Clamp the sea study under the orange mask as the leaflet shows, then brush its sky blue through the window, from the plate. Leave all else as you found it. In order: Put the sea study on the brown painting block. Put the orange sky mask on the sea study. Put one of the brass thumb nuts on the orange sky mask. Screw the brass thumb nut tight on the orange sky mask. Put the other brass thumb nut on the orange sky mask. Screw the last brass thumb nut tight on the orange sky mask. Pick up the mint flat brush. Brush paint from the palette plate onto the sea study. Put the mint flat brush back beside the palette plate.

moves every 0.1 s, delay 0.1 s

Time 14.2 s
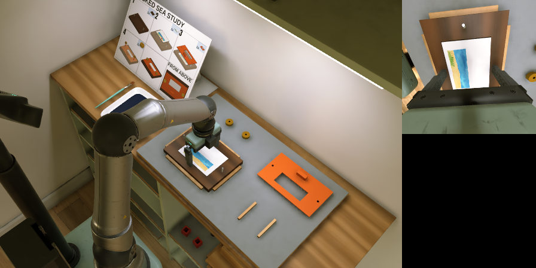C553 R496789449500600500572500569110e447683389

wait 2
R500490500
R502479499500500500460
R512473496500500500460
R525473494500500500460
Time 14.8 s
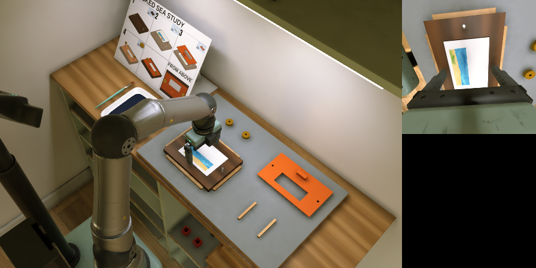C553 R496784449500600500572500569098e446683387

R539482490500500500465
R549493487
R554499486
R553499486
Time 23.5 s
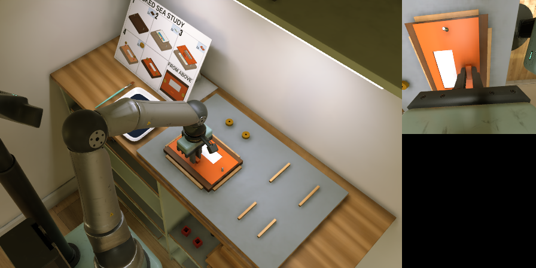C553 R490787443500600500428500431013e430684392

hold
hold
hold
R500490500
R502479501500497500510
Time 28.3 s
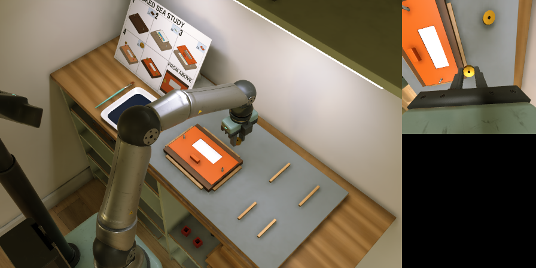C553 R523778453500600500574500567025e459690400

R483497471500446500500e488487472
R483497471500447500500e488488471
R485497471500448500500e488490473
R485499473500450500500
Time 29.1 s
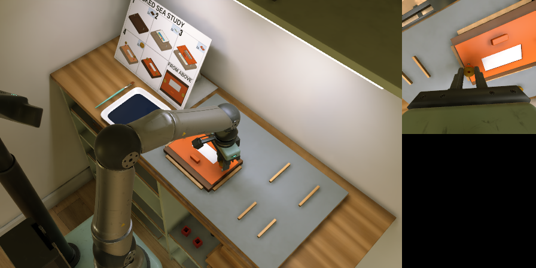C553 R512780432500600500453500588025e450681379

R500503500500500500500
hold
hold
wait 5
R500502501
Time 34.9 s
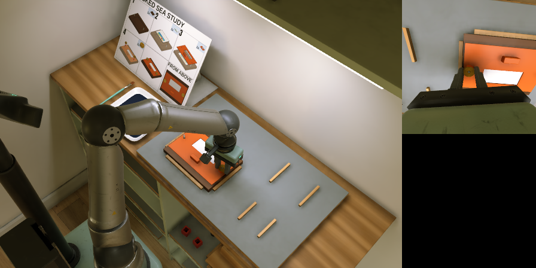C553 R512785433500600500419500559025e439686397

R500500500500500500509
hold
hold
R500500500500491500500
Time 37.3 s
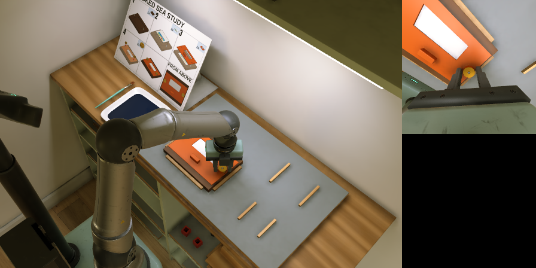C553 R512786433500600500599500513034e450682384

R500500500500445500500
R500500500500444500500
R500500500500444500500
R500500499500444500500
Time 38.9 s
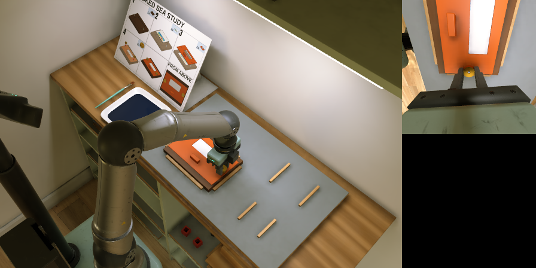C553 R512786432500600500571500570025e451682383

R500500500500555500500
R500500500500556500500
R501500500500556500500
R501500500500556500500
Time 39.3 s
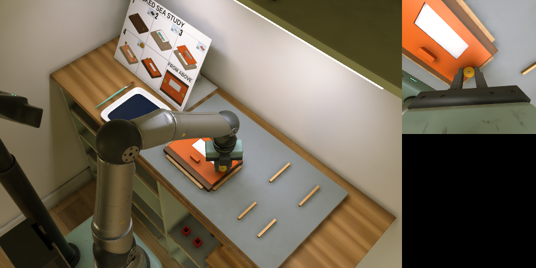C553 R512786432500600500600500494025e450683384

R501500500500555500500
R500500500500555500500
R500500500500556500500e495501507
R500500500500556500500
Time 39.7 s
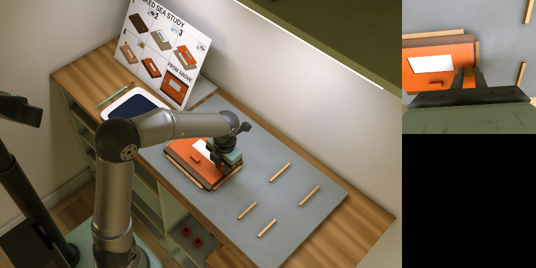C553 R512786432500600500562500421025e449683385

R501500500500555500500
R501500500500556500500
R501500500500556500500
R500500500500555500500
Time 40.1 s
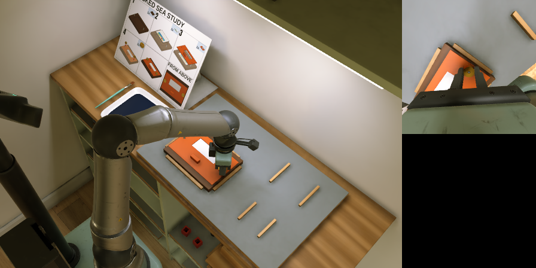C553 R512786433500600500482500402025e447683387

R500500499500555500500
R500500499500556500500
R500500499500556500500e493502510
R500500500500555500500
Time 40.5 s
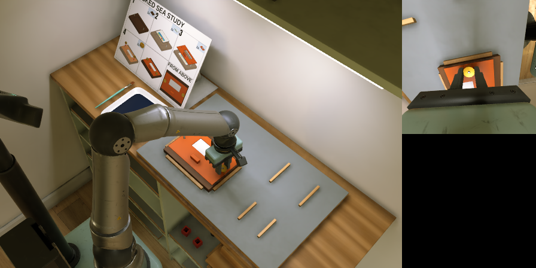C553 R512786432500600500414500448025e445683389

R500500500500556500500
R500500500500556500500
R500500500500555500500
R500500500500546500500
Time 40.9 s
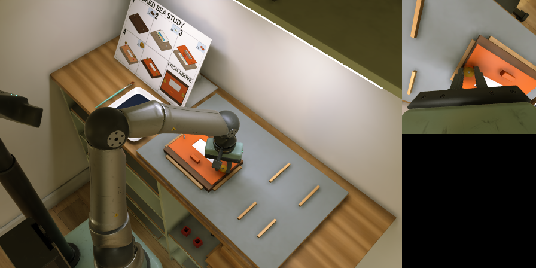C553 R512786432500600500405500530025e442684394

R500500500500525500500
R500500500500508500500
hold
hold
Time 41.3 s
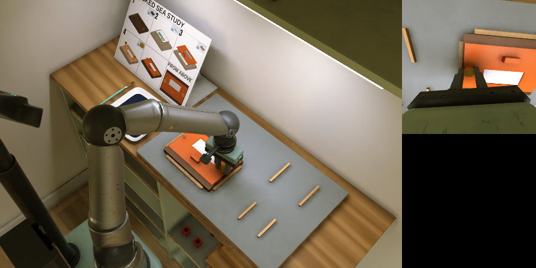C553 R512786432500600500420500560025e440685397

R500500500500499500510
R500500500500499500509
hold
hold
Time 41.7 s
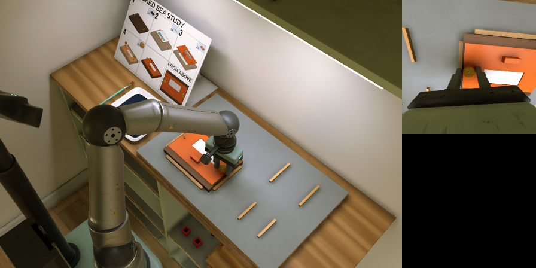C553 R512786432500600500419500559034e440685397

R500500500500492500500
R500500500500470500500
R500500500500452500500
R500500500500445500500
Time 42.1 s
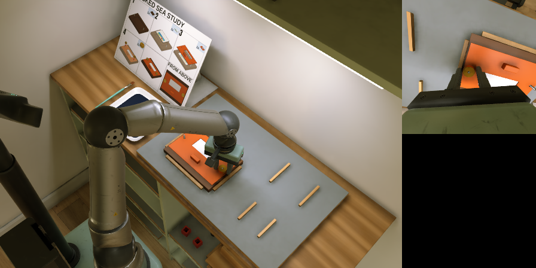C553 R512786432500600500403500522034e442684394

R500500500500444500500
R500500499500444500500
R500500500500445500500
R500500500500445500500
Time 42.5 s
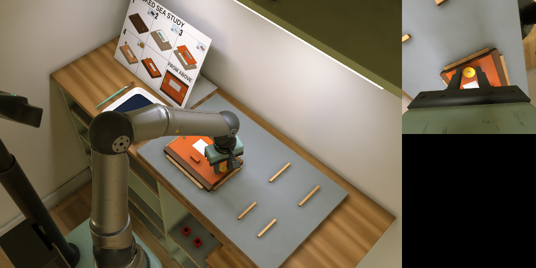C553 R512786432500600500413500450034e445683390

R500500500500444500500
R500500500500444500500
R500500500500445500500
R500500500500445500500
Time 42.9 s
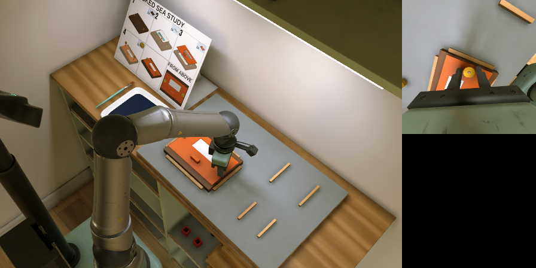C553 R512786432500600500480500402034e447683387

R500500500500445500500
R500500500499444500500
R500500500499444500500e501501500
R500500500500444500500
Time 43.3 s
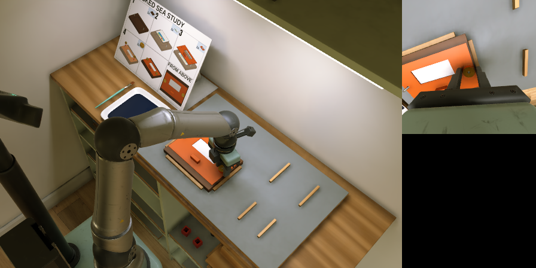C553 R512786432500600500560500420034e449683385

R500500500500444500500
R500500500500445500500
R500500500500445500500
R500500500500445500500
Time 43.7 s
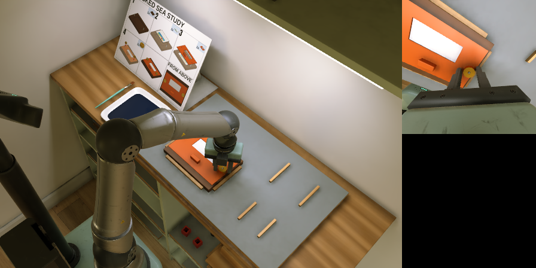C553 R512786432500600500600500491034e450683384

R500500500500445500500
R500500500500444500500
R500500500500444500500
R500500500500444500500
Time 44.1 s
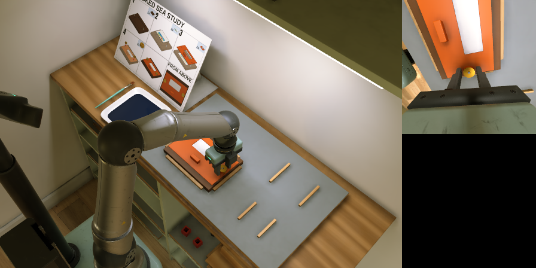C553 R512786432500600500573500569034e451682383

R500500500500444500500
R500500500500445500500
R500500500500454500466
R500500500500475500500
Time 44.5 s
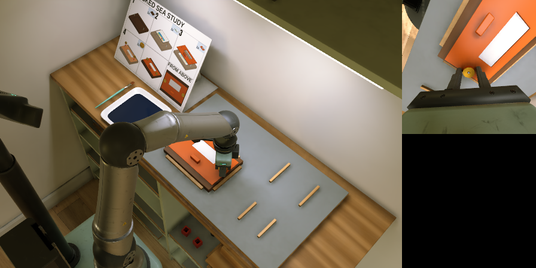C553 R512786433500600500498500600034e452682382

R500500500
hold
R500500500500509500500
R500500500500530500500
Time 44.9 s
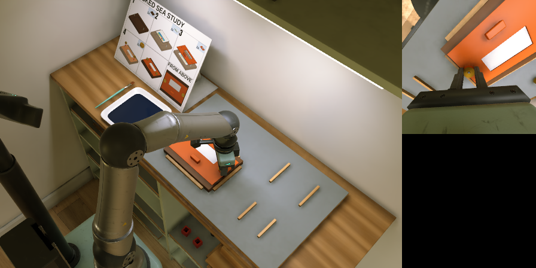C553 R512786432500600500486500599025e452682381

R500500500500548500500e496500505
R500500500500555500500
R500500500500556500500
R500500500500556500500
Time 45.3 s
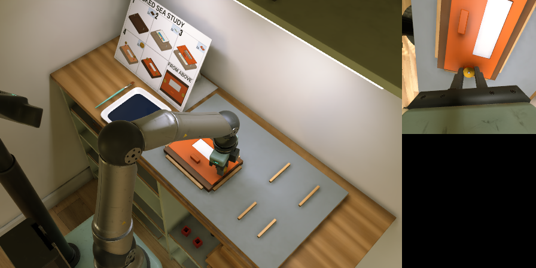C553 R512786432500600500554500584025e451682383

R500500500500555500500
R500500500500555500500
R500500500500556500500
R500500500500556500500
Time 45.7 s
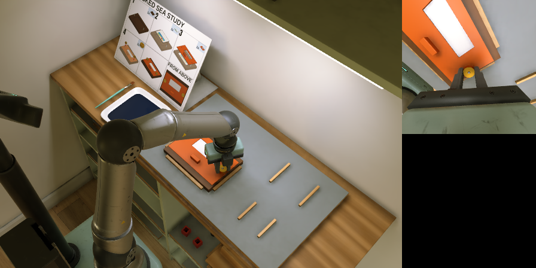C553 R512786432500600500599500515025e450683384

R500500500500556500500
R500500500500555500500
R500500500500555500500
R500500500500556500500e495501506
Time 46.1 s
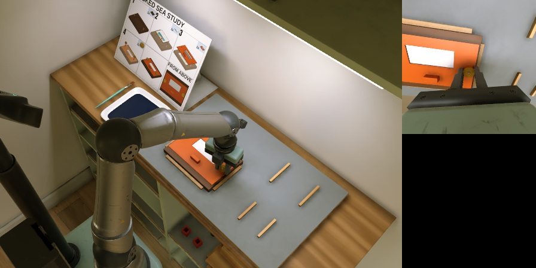C553 R512786432500600500577500436025e449683385

R500500500500556500500
R500500500500556500500
R500500500500556500500
R500500500500555500500
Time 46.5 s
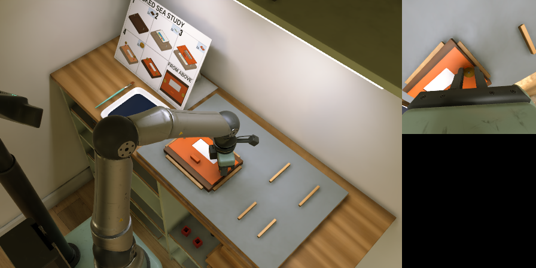C553 R512786432500600500503500400025e448683387

R500500500500555500500
R500500500500556500500
R500500500500556500500e493502509
R500500500500555500500
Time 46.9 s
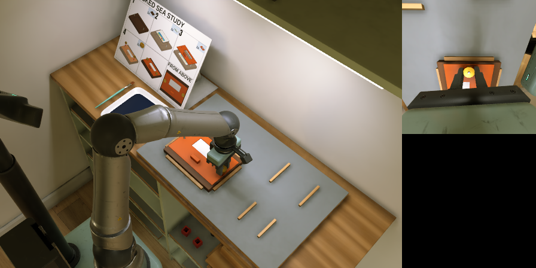C553 R512786432500600500427500432025e446683389

R500500500500555500500
R500500500500556500500
R500500500500556500500
R500500500500556500500
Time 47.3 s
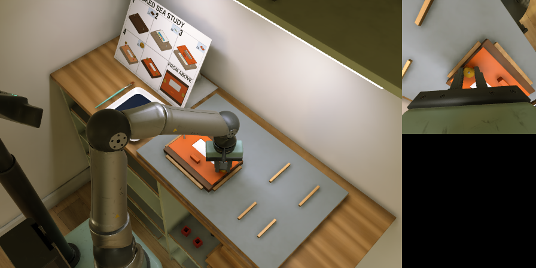C553 R512786432500600500402500520025e442685394

R500500500500547500500
R500500500500525500500
hold
hold
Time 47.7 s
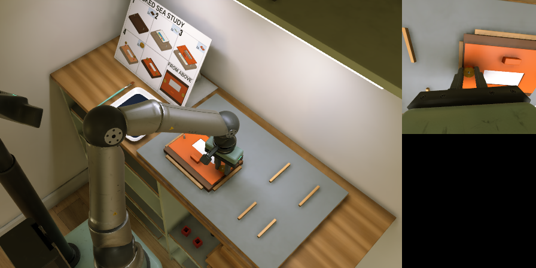C553 R512786432500600500419500559025e440685396

R500500500500500500510
R500500500500500500509
hold
hold
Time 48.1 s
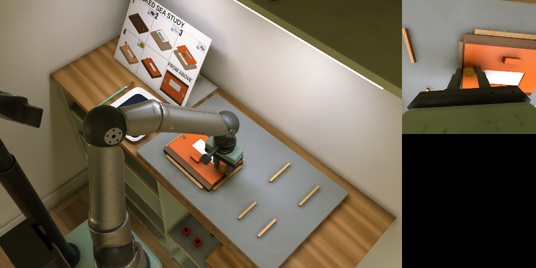C553 R512786432500600500419500559034e440685396

R500500500500498500500
R500500500500481500500
R500500500500459500500
R500500500500447500500
R500500500500445500500
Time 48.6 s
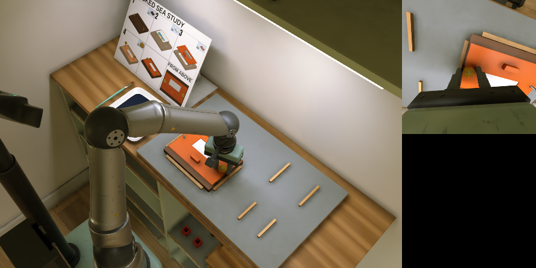C553 R512786432500600500405500532034e442685394

R500500500500445500500
R500500500500444500500
R500500500500444500500
R500500500500445500500
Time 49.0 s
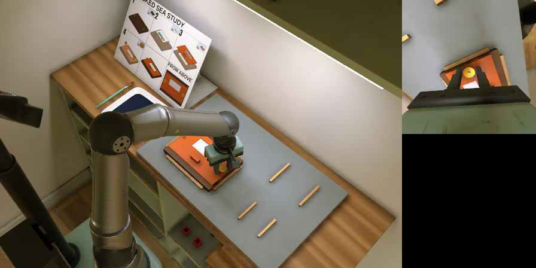C553 R512786432500600500413500450034e445684390

R500500500500445500500
R500499500500444500500
R500499500500444500500
R500500500500445500500e502500500
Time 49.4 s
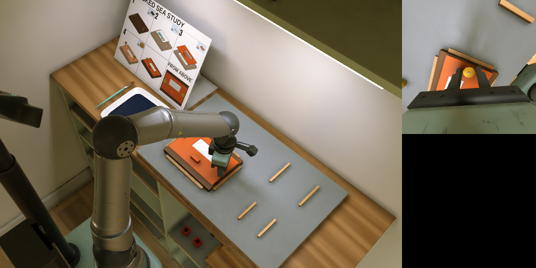C553 R512786432500600500480500402034e447683387

R500501500499445500500
R500501501499444500500
R501500500500444500500
R500499500500444500500
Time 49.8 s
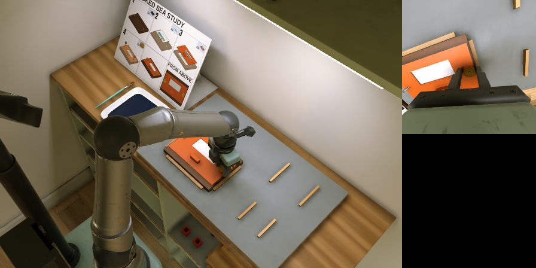C553 R512786433500600500560500420034e448683386

R499500500500445500500
R500500500500445500500
R500500499500444500500
R500500500500444500500
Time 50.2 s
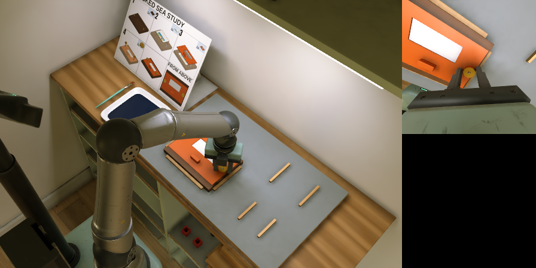C553 R512786432500600500600500502034e450682384

R500500500500445500500
R500500500500445500500
R500500500500444500500
R500500500500444500500
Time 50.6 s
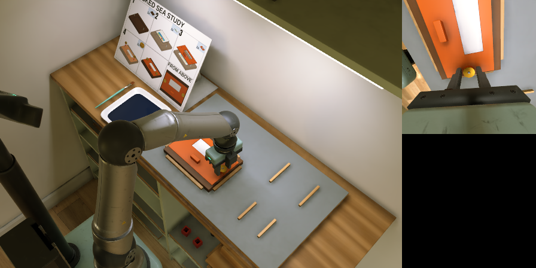C553 R512786432500600500573500569034e451682383

R500500500500445500500
R500500500500447500466
R500500500500463500500
R500500500500485500500
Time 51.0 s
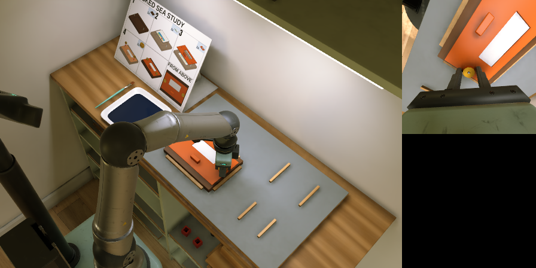C553 R512786432500600500498500600032e452682382

hold
R500500500500502500500
R500500500500519500500
R500500500500542500500
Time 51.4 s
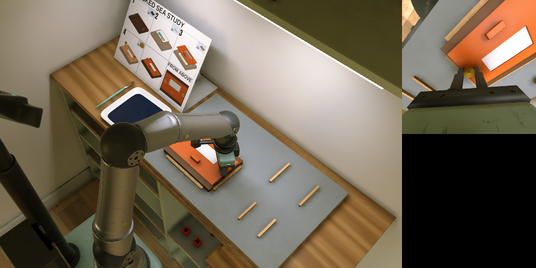C553 R512786432500600500485500599025e453682381

R500500500500553500500e495501505
R500500500500555500500
R500500500500556500500
R500500500500556500500
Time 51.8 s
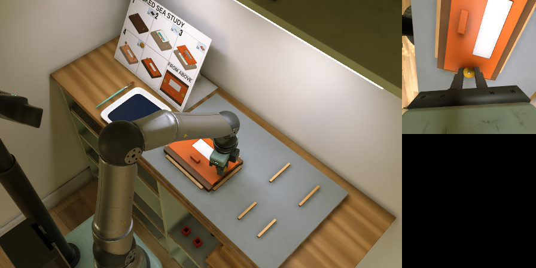C553 R512786432500600500554500584025e451683383

R500500500500555500500
R500500500500555500500
R500500500500556500500
R500500500500556500500
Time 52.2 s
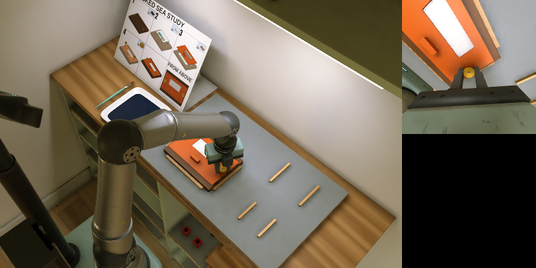C553 R512787432500600500599500515025e450683384

R500500500500555500500
R500500500500555500500
R500500500500556500500
R500500500500556500500e495501507
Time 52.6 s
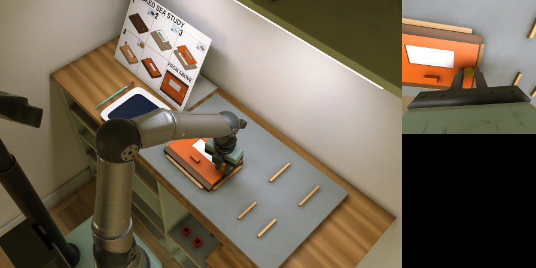C553 R512787432500600500577500436025e449683385

R500500500500556500500
R500500500500555500500
R500500500500556500500
R500500500500556500500
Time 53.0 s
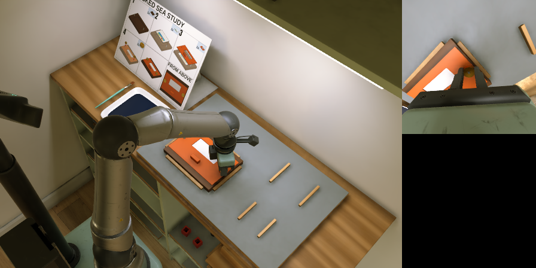C553 R512787432500600500493500400025e447683388

R500500500500555500500
R500500500500555500500
R500500500500556500500
R500500500500556500500e493502510
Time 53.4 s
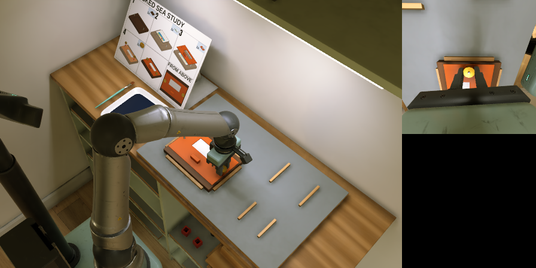C553 R512787432500600500427500431025e446683389

R500500500500555500500
R500500500500555500500
R500500500500556500500
R500500500500554500500
